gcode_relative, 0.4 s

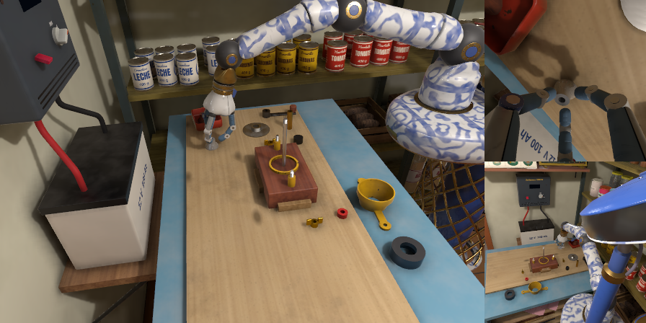R 762 -37 52, 26 0 -97, -48 87 -13, 31, tips 0 -23 146, 21 12 146, -20 11 146. Base. Camera 771 828 593, -9 -80 -60, -99 14 -5

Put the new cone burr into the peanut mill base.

G91 G1 X0.0 Y0.3 Z-11.4 A0.0 B0.0 C0.0 S30.3
